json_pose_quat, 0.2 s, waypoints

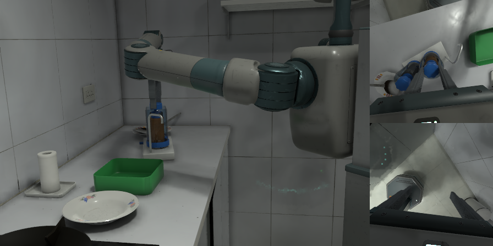R 366 -374 159, 0 0 -100, 0 -100 0, 128. L 728 229 212, 0 0 -100, -65 76 0, 46. Base. Camera -621 963 459, 82 -53 -21, -55 -84 -4
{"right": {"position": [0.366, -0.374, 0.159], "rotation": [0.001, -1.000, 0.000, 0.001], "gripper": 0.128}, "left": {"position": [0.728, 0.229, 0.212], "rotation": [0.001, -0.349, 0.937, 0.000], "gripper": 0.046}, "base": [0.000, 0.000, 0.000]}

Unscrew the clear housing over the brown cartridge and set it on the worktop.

{"right": {"rotation": [0.000, -1.000, 0.000, 0.001]}, "left": {"position": [0.728, 0.229, 0.215], "rotation": [0.001, -0.625, 0.781, 0.001], "gripper": 0.036}}
